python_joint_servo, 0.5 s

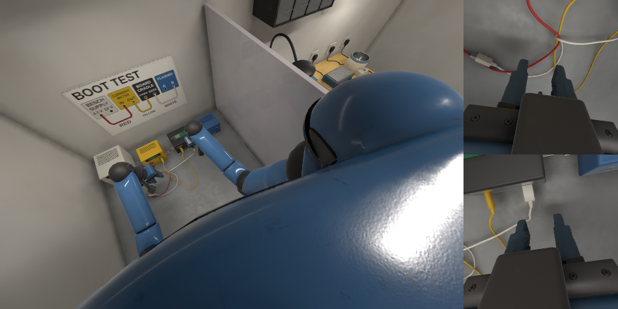R joints -12 13 95 -4 -90 12, 571 -121 100, 32 0 -95, 0 -100 0, 35. L joints -5 7 104 12 -101 11, 500 132 103, 14 -22 -97, 2 -97 22, 35. Torso joints 733. Base. Camera 83 -35 839, 38 -26 -89, -56 -83 0
right.servo_j([-0.218, 0.224, 1.655, -0.063, -1.563, 0.206])
right.gripper.move(0.035)
left.servo_j([-0.090, 0.117, 1.817, 0.209, -1.762, 0.187])
left.gripper.move(0.035)
torso.move(0.733)
base.move(0.000, 0.000, 0.000)

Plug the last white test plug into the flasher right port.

right.servo_j([-0.182, 0.106, 1.851, -0.066, -1.584, 0.175])
left.servo_j([-0.076, 0.118, 1.818, 0.138, -1.810, 0.507])
